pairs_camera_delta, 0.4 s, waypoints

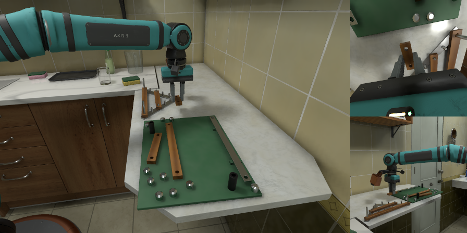R 9 -72 738, 3 87 49, -99 10 -12, 23. Camera 1270, -3 -87 -49

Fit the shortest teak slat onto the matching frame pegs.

position x=-31 y=-48 z=+95 rotation rx=+0.3 ry=+0.1 rz=+0.6 grip=-23
